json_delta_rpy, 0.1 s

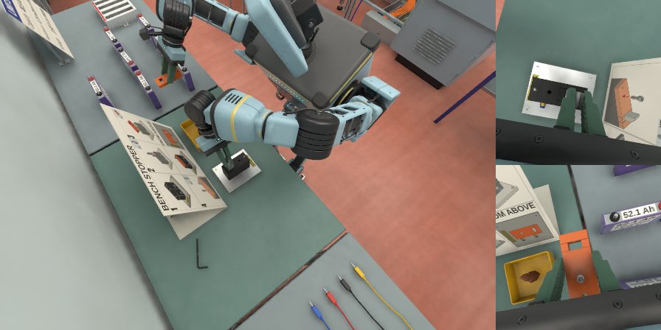R 450 -329 193, 46 -7 -88, -16 -99 0, 39. L 501 49 121, 5 45 -89, 99 -13 -1, 10. Base. Camera 671 345 810, -28 -31 -91, -73 68 -1

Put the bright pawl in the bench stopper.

{"right": {"grip": 0.00}, "left": {"position": {"x": 0.0, "y": 0.0, "z": -3.0}, "grip": 0.00}}
